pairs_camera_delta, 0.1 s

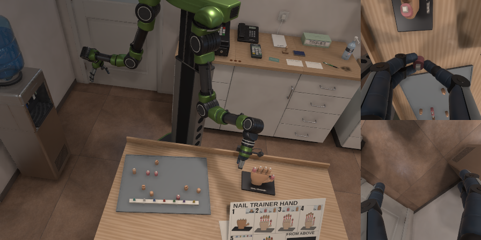R -610 -336 2136, -6 70 71, -72 46 -51, 126, tips 0 -75 146, 12 74 147, -12 74 147. L 304 227 1428, -6 69 72, -31 67 -67, 9, tips 0 12 144, 12 -14 146, -12 -14 146. Base. Camera 2182, 6 -70 -71

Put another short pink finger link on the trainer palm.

L: position x=+88 y=-8 z=-21 rotation rx=+1.0 ry=-2.4 rz=-3.1 grip=-9 thumb thumb_x=+0 thumb_y=-13 thumb_z=-7 index index_x=+0 index_y=+12 index_z=-5 middle middle_x=+0 middle_y=+13 middle_z=-5 | base forward=+0 left=+0 turn_left=+0.0
